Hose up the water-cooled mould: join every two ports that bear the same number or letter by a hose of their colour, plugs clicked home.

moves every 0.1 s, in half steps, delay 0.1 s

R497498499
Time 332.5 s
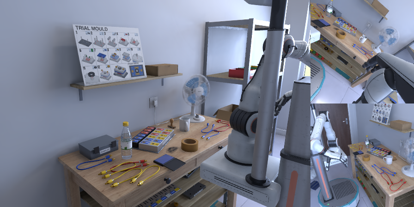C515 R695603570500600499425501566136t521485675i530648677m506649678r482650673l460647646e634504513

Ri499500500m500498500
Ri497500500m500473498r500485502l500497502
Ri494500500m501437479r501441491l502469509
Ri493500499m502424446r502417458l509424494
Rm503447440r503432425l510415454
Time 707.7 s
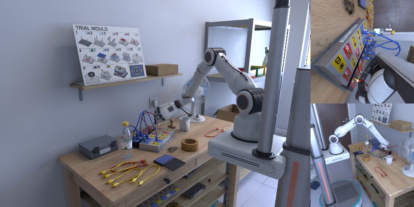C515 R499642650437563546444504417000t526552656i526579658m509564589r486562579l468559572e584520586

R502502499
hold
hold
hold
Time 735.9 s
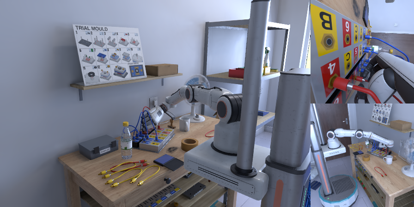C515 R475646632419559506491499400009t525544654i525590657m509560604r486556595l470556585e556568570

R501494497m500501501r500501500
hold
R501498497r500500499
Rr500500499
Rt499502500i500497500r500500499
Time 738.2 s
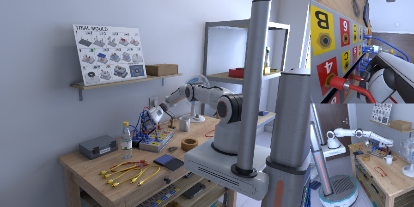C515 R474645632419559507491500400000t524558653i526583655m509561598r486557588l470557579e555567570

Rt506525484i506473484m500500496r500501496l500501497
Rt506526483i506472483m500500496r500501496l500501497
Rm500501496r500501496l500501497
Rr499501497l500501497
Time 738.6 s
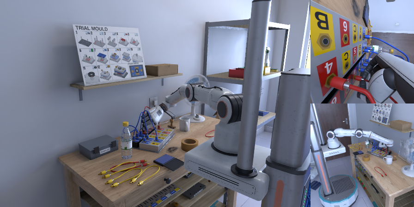C515 R474645633420559508491500400000t523558653i526583655m509561593r486557583l470558575e555567570

hold
Rt506526483m500502498r499502499
hold
R506518499
R504512500r500502499
R504504500501498502500
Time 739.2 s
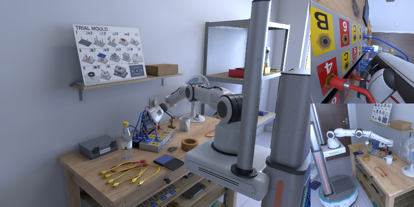C515 R474645633420559507490500400000t524558653i526583655m509564589r486560580l469559572e555567570

R504498498
R504496500
R504494500
hold
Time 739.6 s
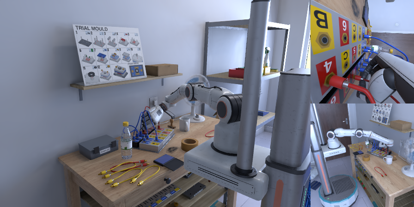C515 R474645633420559507491499400000t525559653i526582655m509564589r486561579l469559572e555566570

hold
Rt504526483i506473483
Rt502517489i504481489m500499503r500499502l501499502
Rt499493502i500501499m500499508r500496505l501499505
Rt498476505i498518503m500496512r500497511l501497510
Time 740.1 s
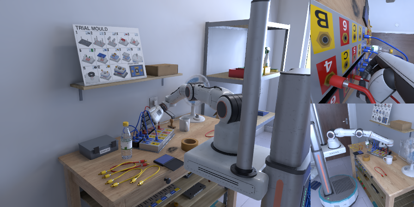C515 R474645633419559507491500400000t525557653i526582655m509563592r486559582l469558574e555566570

Rt498472505i497521503m500499508r500498507l501498506
Rt498478503i497518503m500500504r500499506l500499503
Rt499492499i499506501m500501506r500500506l500500503
Rt500499498r500500506
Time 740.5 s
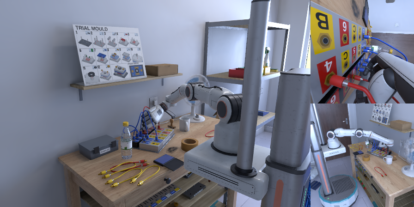C515 R475644633419559507491500400031t523530658i523603658m509561601r486557590l470556581e556566570

Ri500499500r500501506
Rl501499501
R501498497
Rr499500501
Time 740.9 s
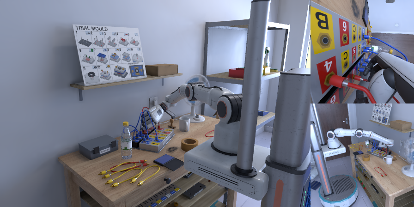C515 R475644633419559507491500400030t523531656i523603658m509561606r486557597l470555584e556566570

Rr499500500
R505492497r499500499
R510484497
R514476497r500500498
R518470495
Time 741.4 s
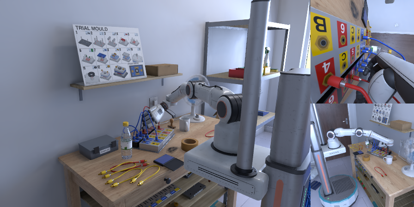C515 R476642633419559507491500400030t523530656i523602658m509561606r485557596l470555584e556563570

R522460495r501500498
R527448494
R534432495
R538420495
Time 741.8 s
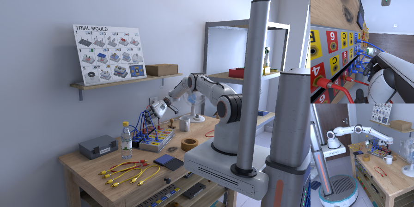C515 R481633632419559507491500400030t523530656i523602658m509561606r486557595l470555584e558552569

R538414495
R538408495
R537406493
R536406494
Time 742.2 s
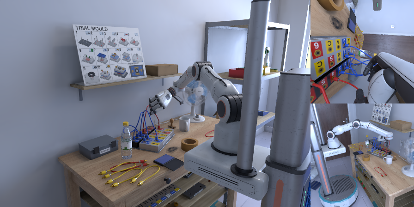C515 R490614632419559508491500400030t523530656i523602658m509561606r486557595l470555584e563537566

R531414494
R527424494
R516454496
R505482497
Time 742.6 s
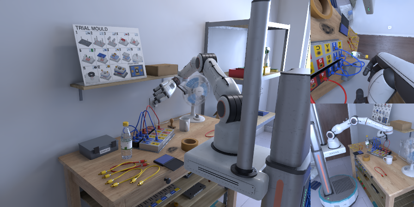C515 R496597631420559508491500400030t523530656i523602658m509561606r486557595l470555584e567525562

hold
hold
hold
B497505500
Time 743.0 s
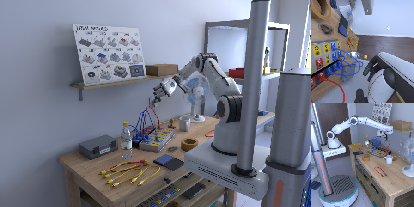C515 R496596631420559507491500400030t523530656i523602658m509561606r486557595l470555584e567525562

B491516500
B483528500
B477538501
B472546501
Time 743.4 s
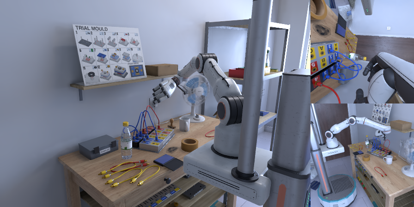C515 R494596621419559506492499400030t523530656i523602658m509561606r486557595l470555584e566525555

B470550501
B469551500
B470550500
B472547501
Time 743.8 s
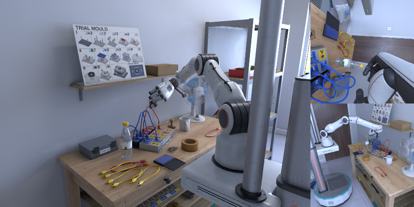C515 R489596593419559507492500400030t523530656i523602658m509561606r486557595l470555584e560525524

B477539501
B482531500
B489520500
hold
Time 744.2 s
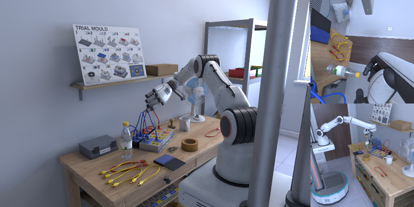C515 R485596576419559507491500400030t523530656i523602658m509561606r486557595l470555584e556525508

hold
hold
hold
hold
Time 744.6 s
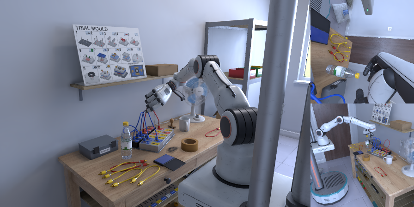C515 R485596577419559507492500400030t523530656i523602658m509561606r486557595l470555584e556525508

hold
hold
R499498478488510495500t501503499i501497498
R500498459477518492500t501509499i501492498
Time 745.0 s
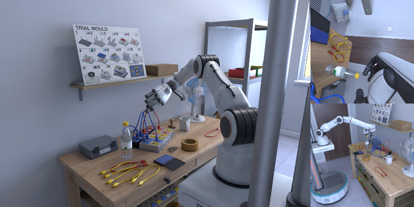C515 R485596576420559507491499400030t523531656i523602658m509561606r486557595l470555584e556525508

R501496452474522489500t500502500i500499500
R501498452472522490500t500507497i501493497m500500498r500500497l500501499
R501498452472520490500t500497499i501497499m500501500r500500499l500500501
R501498452472520490500t501503500i501495500l500500501
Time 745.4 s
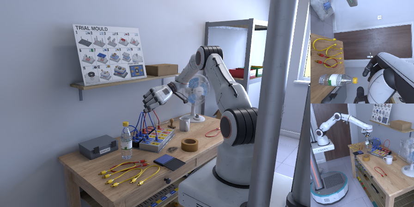C515 R485597566426567507473480406019t523538654i524595656m509562605r486557593l470556584e557516502

R501498452474522489500t501503501i500497501m500500501
R501498452472522490500
R500498454472520490500t500504500
R500498454472520490500t500506497i501492497m500500498r500500499l500500499
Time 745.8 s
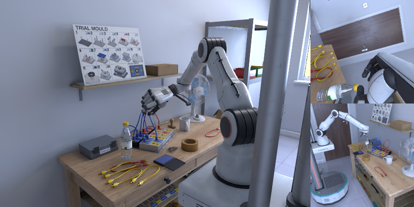C515 R485597556432574505456464418015t524540655i524592656m509562606r486557594l470555585e558507496

R501498452474520489500t501516493i503483492m500500496r500500496l501501496
R502498453474520489500t500499500i500499500m500500501r499500500l501500500
R502498453472522490500t500495503i499508504r500500502
R501500452473522492500i498510505l500500502
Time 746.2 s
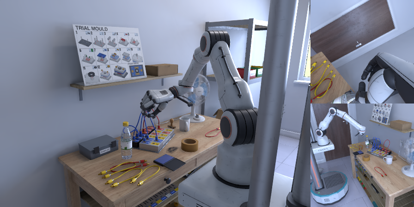C515 R486597546439579499440453435004t525547652i526584654m509561604r486557592l470555583e559501490

R501498452473522492500
R502498453474522489500
R502498453474522489500
R502498453474520489500
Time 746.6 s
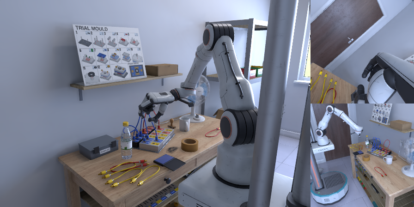C515 R486597535445583493426447458012t524542655i525591657m509562606r486557594l470556584e561495483

R502500453472520490500
R502500453472522490500
R502500453474522489500
R501498452475522491500
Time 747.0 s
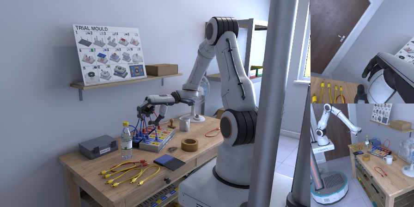C515 R486598525449585483417447482012t524542655i525591657m509562606r486557594l470556584e562490475

R501500452475522491500
R502502453474522489500
R502508453474520489500
R502518453472520490500
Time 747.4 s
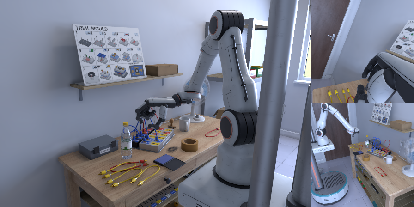C515 R486598514452584475412453507012t524542655i525591657m509562606r486557594l470556584e563485467

R502532453472522490500
R502546453474522489500
R503564455476522490500
R502582458476520490500
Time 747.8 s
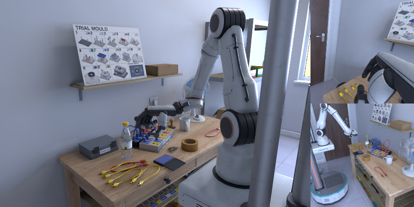C515 R486607503454581465412463531012t524542655i525591657m509562606r486557594l470556584e563484463

R501594465480516493500
R502600474485512494500
R503600480491508496500
R502596487495506496500
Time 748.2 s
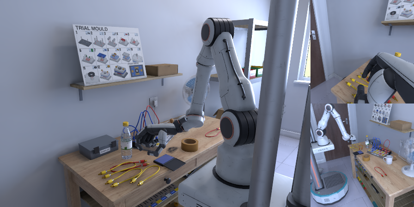C515 R486628496453578458415473545012t524542655i525591657m509562606r486557594l470556584e558491476

R502584495
R503572496
R502554499
R502540499
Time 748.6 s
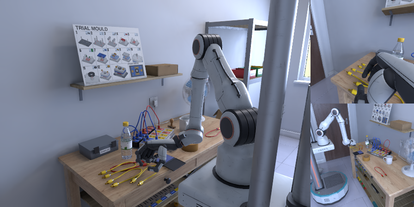C515 R486645495453578458415475547012t524542655i525591657m509562606r486557594l470556584e552504491

R500522500
R502506499
hold
hold
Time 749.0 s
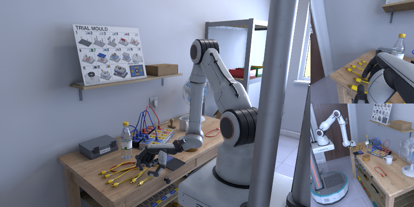C515 R486650495453578458416475547012t524542655i525591657m509562606r486557594l470556584e551509496

R491512489
R481528478498498501500
R479536475
R482534480498498501500
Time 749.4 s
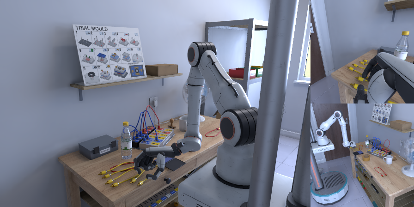C515 R484654492454578457415475546012t524542655i525591657m509562606r486557594l470556584e548512497

R490530485
R494526489
R496520493
R496516497
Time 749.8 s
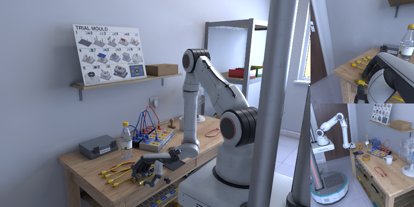C515 R481660489454577456415475546012t524542655i525591657m509562606r486557594l470556584e543519500

hold
R502504499
hold
Ri499501501
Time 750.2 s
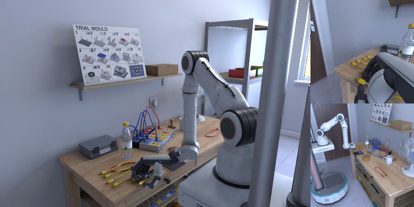C515 R481662489453577457415474546012t524542655i525590656m509562606r486557594l470556584e542521501

Rt500505500i500498501
Rt500507500i500496500
Rt500505500i500495500
Rt500498500i500495500
Ri500495500
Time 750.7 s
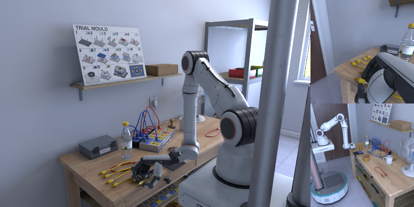C515 R481662489453577457415474546007t525546655i525587656m509562606r486557594l470556584e542521501

Ri501495500
Ri501496501
Ri500496501
Ri500495500
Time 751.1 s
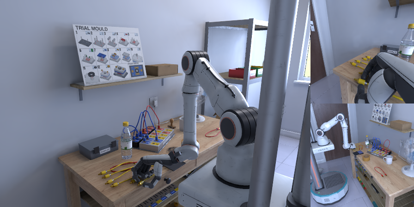C515 R481662489453577457415474546006t524544655i526581656m509562606r486557594l470556584e542521501

Ri500495500
Rt500505499i500498499m500500499
Rt501510497i501495497m500500496r500501497l500500498
Rt501515495i501491495m500499495r500500496l501500496
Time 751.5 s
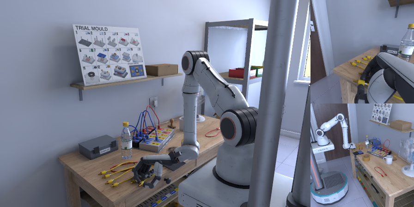C515 R481662489453577457415474546004t524544655i526577657m509561606r486557594l470556584e543521501

Rt502515494i502489494m500500495r500500496l501501496
Rm500500495r499500496l501501496
Rm500500495r499500496l501501496
Rm500500496r500501496
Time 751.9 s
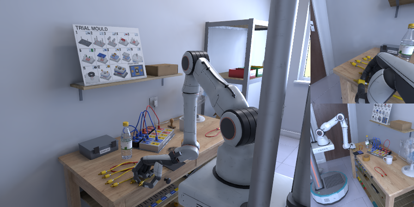C515 R481662489453577457415474546001t524546655i527577656m509562599r486557589l470557580e543521501

Rt501514495m500500496r500501496l500501497
Rm500500496r500501496l500501497
Rm500500496r500501496l500501497
hold
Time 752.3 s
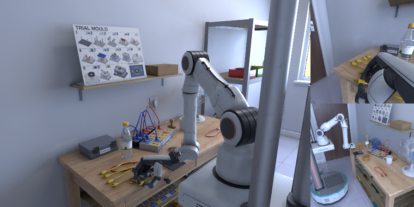C515 R481662489453577457415474546001t524547655i527577656m509561593r486558584l470558575e543521501

Rm500502498r499502498l500501498
hold
hold
R499500498m500501499r500502498
R499492498
